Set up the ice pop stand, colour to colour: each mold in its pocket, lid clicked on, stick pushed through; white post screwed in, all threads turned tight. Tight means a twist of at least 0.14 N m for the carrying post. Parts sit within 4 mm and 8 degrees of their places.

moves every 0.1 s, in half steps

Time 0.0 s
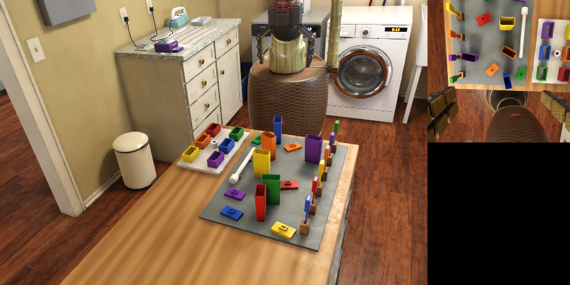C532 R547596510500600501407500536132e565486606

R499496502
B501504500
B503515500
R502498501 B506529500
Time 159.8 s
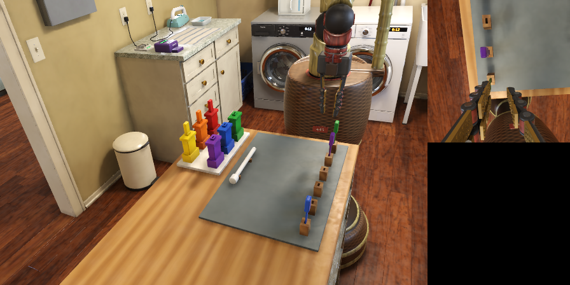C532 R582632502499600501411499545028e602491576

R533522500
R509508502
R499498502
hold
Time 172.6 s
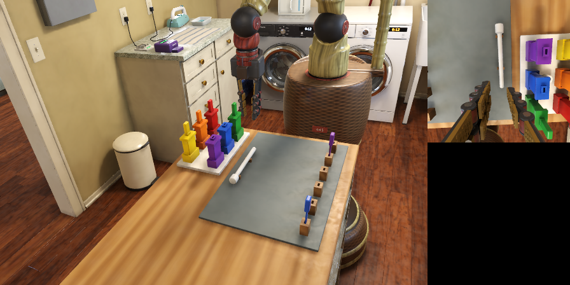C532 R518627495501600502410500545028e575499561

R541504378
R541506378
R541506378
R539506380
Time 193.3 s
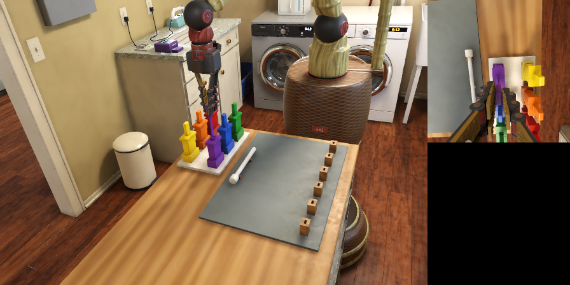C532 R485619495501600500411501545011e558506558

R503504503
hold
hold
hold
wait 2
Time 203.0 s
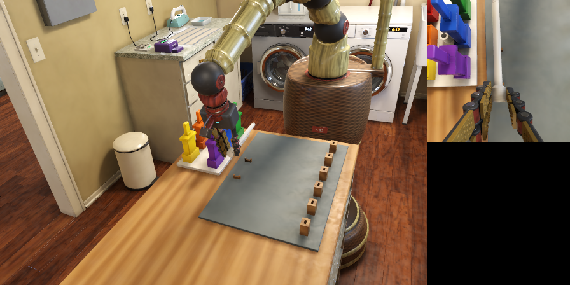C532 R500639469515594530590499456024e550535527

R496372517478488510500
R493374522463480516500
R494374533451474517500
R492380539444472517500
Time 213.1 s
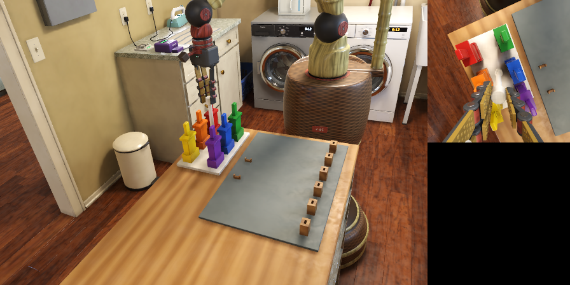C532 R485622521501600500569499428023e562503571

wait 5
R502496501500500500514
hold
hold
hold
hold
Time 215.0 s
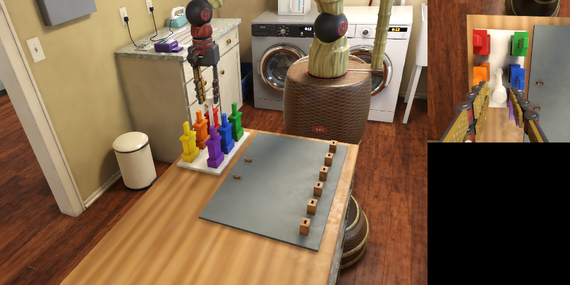C532 R484622521501600500596500472037e562502571

R502496501500392500500
R502496501500392500500
R502496501500394500500
R502496501500394500500
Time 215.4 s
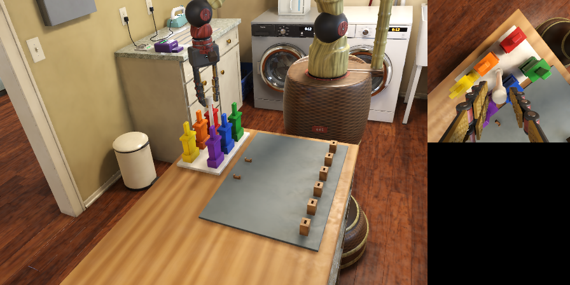C532 R484623521501600500586499551037e562502571

R502496501500392500500
R504496501500392500500
R504496501500392500500
R502496501500394500500
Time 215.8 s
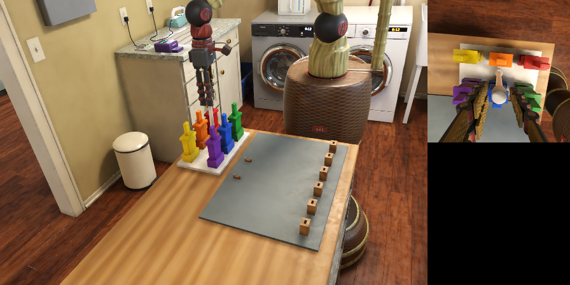C532 R484622521501600500522500598037e562502571

R502496501500394500500
R502496501500392500500
R502496501500392500500
R502498501500394500500
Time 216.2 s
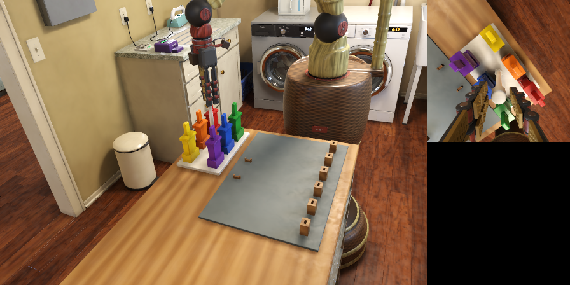C532 R484622521501600500444500583037e562502571

R502498501500394500500
R502496501500392500500
R502496501498392501500
R502496501498392501500
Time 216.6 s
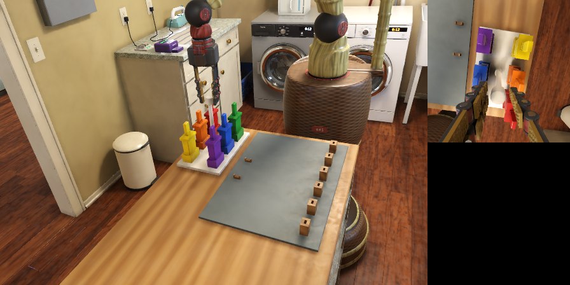C532 R484623521501600500401501516037e562502571

R502496501501394502500
R502496501501394502500
R504496501500392500500
R504496501500392500500
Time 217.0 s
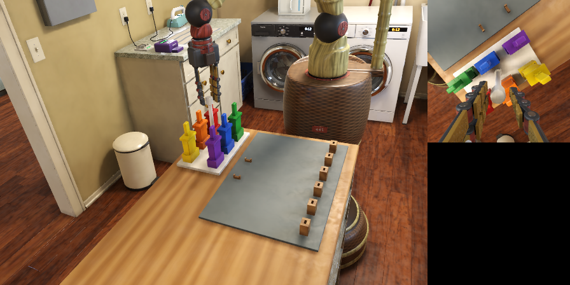C532 R484623521501600500420501440037e562502571

R502496501500394500500
R502496501500394500500
R502496501500392500500
R502496501500400500500
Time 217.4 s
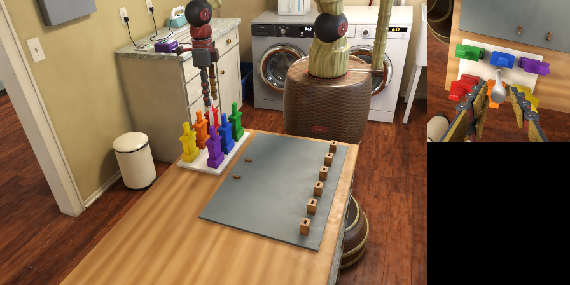C532 R484622521501600500479501402037e562502571

R502496501498412501500
R504496501498438501500
R505496503500472500500
hold
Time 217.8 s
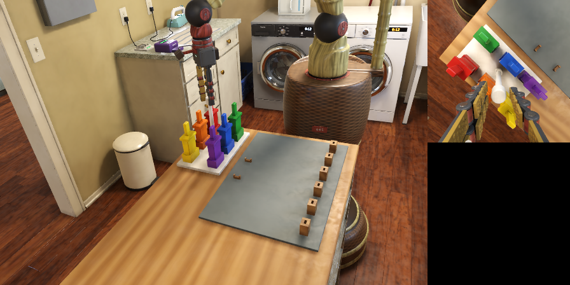C532 R484622521501600500534499406037e562502571

hold
hold
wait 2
R501496502
hold
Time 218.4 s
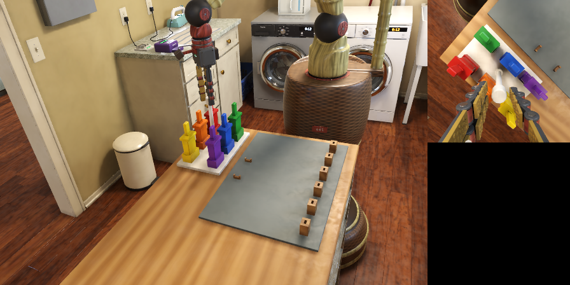C532 R484622521501600500535500406037e562502571

hold
R502496501500500500475
hold
hold
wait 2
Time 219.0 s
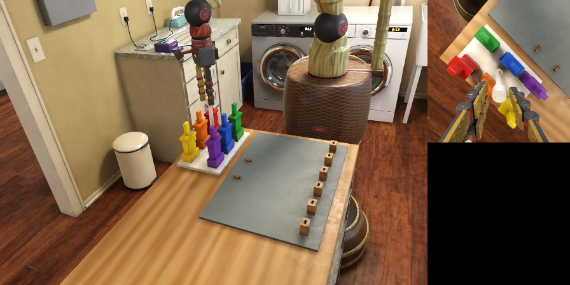C532 R484622521501600500535500406035e562502571

hold
hold
hold
hold
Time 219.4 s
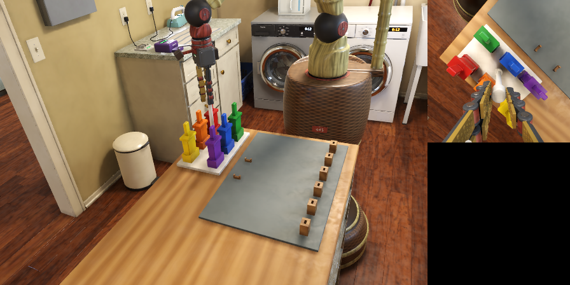C532 R484622521501600500535500406024e562502571

R502496501501520502500
R502496501501548502500
R502496501500574500500
R502498501500594500500
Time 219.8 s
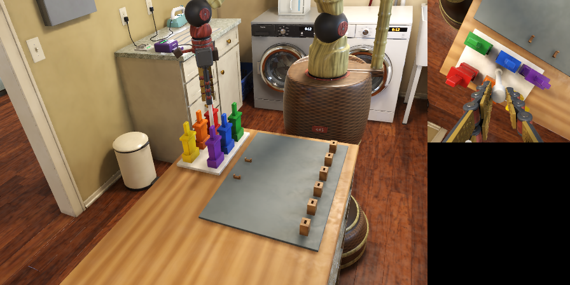C532 R484622521501600500502500400024e562502571

R502496501500604500500
R502496501500606500500
R502498501500608500500
R502498501500608500500
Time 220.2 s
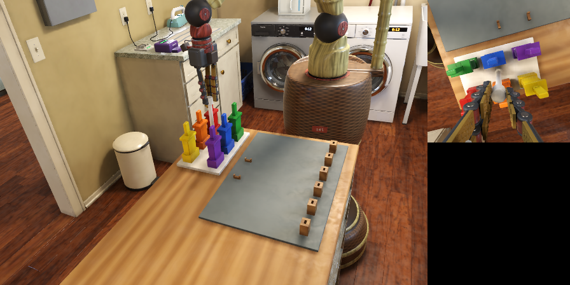C532 R484622521501600500430501429024e562502571

R502498499500608500500
R502498499500608500500
R502498499500608500500
R500498500500606500500
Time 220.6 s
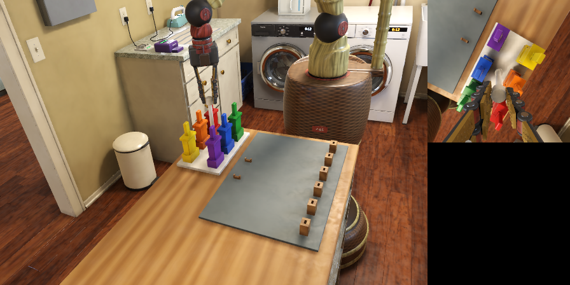C532 R484623521501600500400501502024e562502571

R500498500500606500500
R500498500500608500500
R500498500500608500500
R498498501500608500500
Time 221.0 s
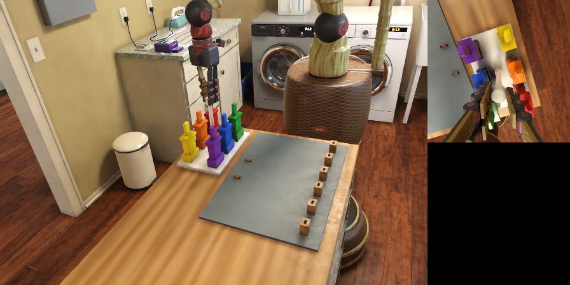C532 R485623521501600500433501574024e561502571

R498498501501608502500
R498498501501608502500
R498498501501608502500
R498498501501608502500
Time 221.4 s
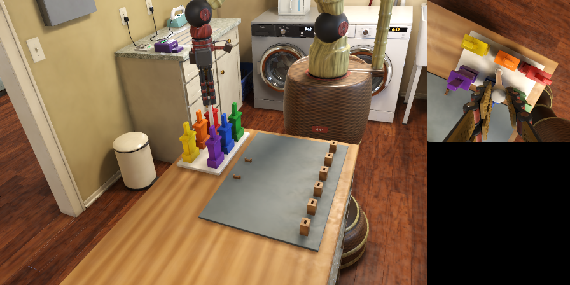C532 R485623521502600500508500600024e561502571

R499498502501606502500
R499498502501606502500
R499498502501608502500
R499498502501608502500
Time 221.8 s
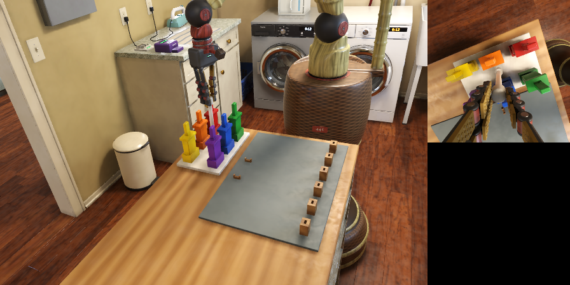C532 R485623521501600500571499570024e561502571

R499498502501608502500
R499498504500608500500
R499498504500608500500
R499498504502606499500
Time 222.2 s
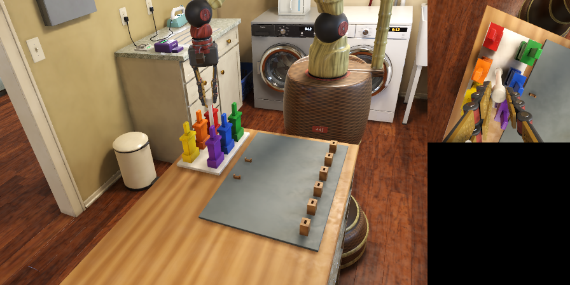C532 R484623521501600499599499486024e561502571

R501498504502600499500
R501498504500590500500
R501498504500562500500
R501496504500526500500
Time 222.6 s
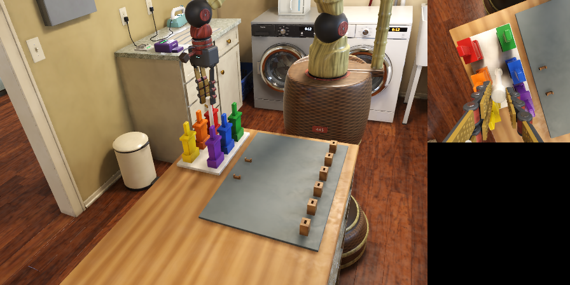C532 R484623521501600500571499430024e561502571

hold
hold
R502496501500500500500
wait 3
R502496501500500500513
hold
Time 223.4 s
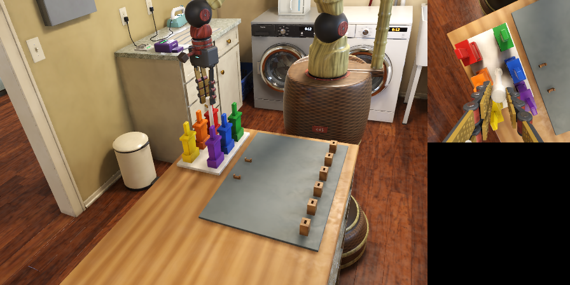C532 R484623521501600500569499427024e561502571

hold
hold
hold
hold
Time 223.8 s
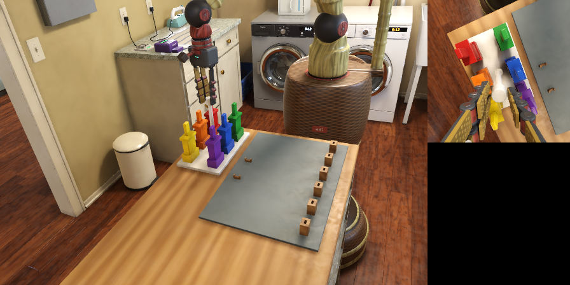C532 R484623521501600500569499427030e561502571

hold
hold
R504496501500496500500
R503498503500472500500
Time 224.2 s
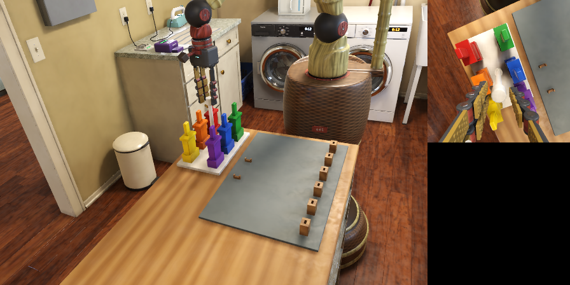C532 R484623521501600500572499430037e561502571

R501498504501444502500
R503496503501418502500
R504496501500402500500
R502496501500394500500
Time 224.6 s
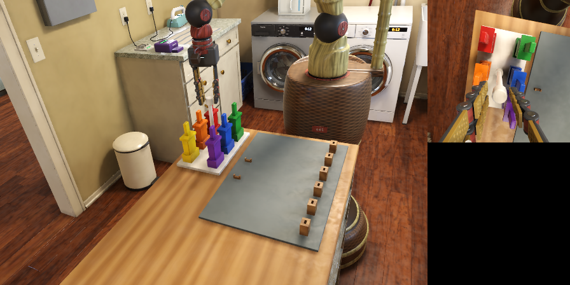C532 R484623521501600500599499487037e562502571

R502496501500392500500
R502496501500394500500
R502496501500394500500
R502496501500392500500
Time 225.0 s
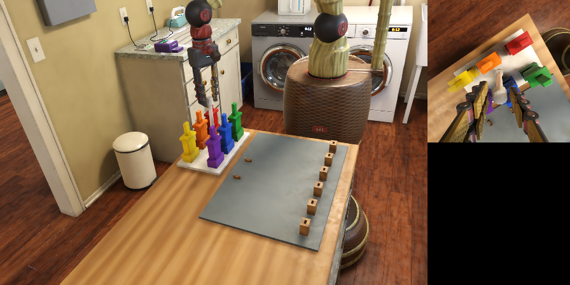C532 R484623521501600500583499555037e562502571

R502496501500392500500
R504498501500394500500
R502496501500394500500
R502496501500392500500
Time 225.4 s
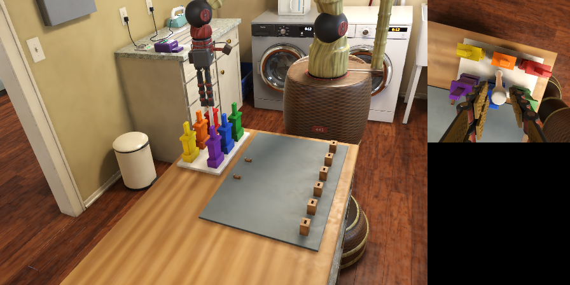C532 R484623521501600500507500600037e561502571

R502496501500392500500
R502496501500392500500
R502496501500394500500
R502496501500394500500
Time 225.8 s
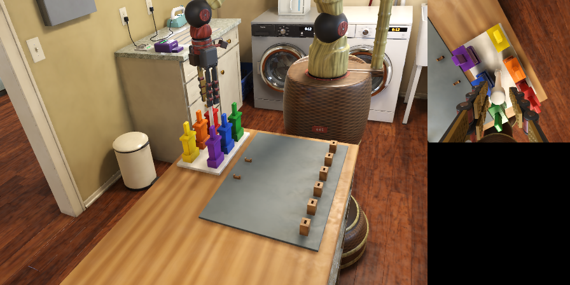C532 R484623521501600500440501580037e561502571

R502496501500392500500
R502496501500392500500
R504496501500394500500
R504496501498394501500
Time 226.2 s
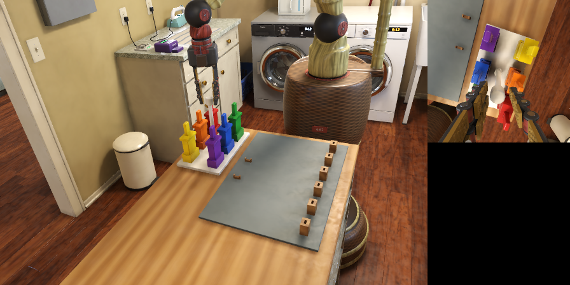C532 R484623521501600500400501501037e561502571

R502496501498392501500
R502496501501392502500
R502496501501394502500
R504498501500394500500
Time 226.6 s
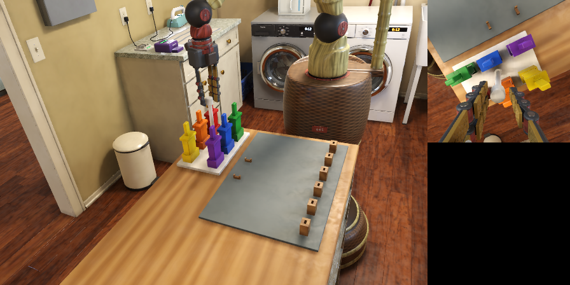C532 R484623521501600500430501428037e561502571

R502498501500392500500
R502496501500392500500
R502494501500394500500
R502496501498404501500
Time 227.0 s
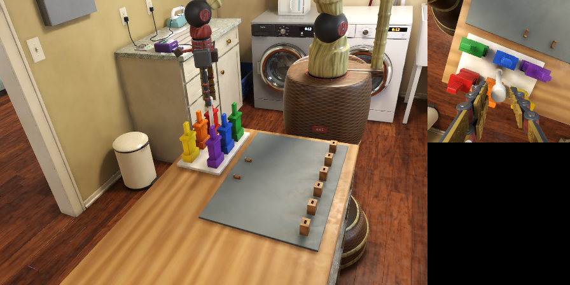C532 R484623521501600500503500400037e561502571

R504496501498418501500
R504496501500448500500
R502496501
hold
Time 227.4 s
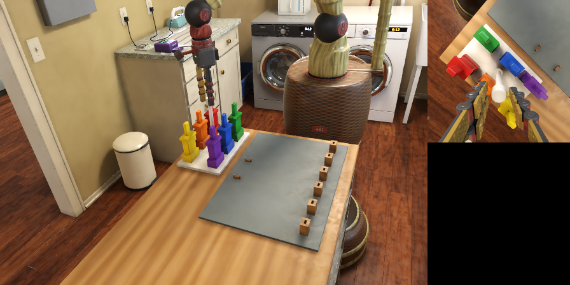C532 R484623521501600500534500406037e561502571

hold
R502496501500500500475
hold
hold
hold
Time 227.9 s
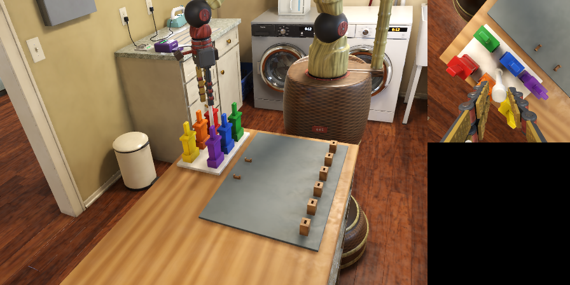C532 R484623521501600500534500406029e561502571

hold
hold
hold
hold
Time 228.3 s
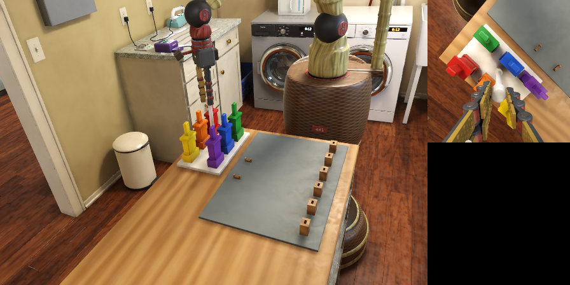C532 R484623521501600500534500406024e561502571

R503496503501504502500
R503496503501528502500
R503496503500556500500
R502498501500580500500
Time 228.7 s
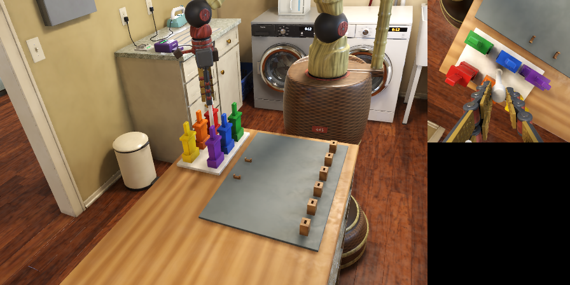C532 R484623521501600500505500400024e561502571

R504498501500598500500
R504498501500606500500
R502498501500608500500
R502498499500608500500
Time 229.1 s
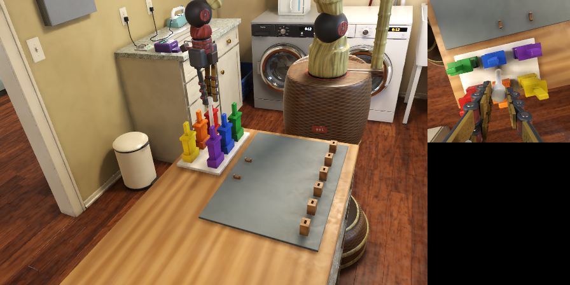C532 R484623521501600500432501426024e561502571

R502498499500606500500
R502498499500606500500
R502498499500608500500
R501498498500608500500
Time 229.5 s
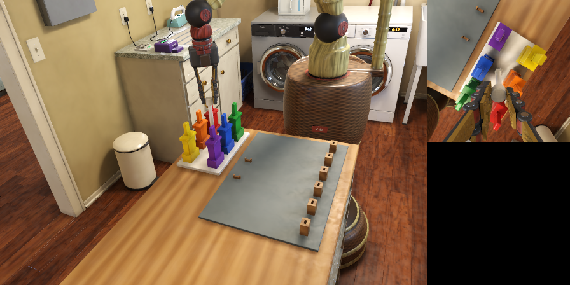C532 R484623521501600500400501498024e561502571

R501498498500608500500
R499498498498608501500
R499498498498606501500
R498498499499606502500
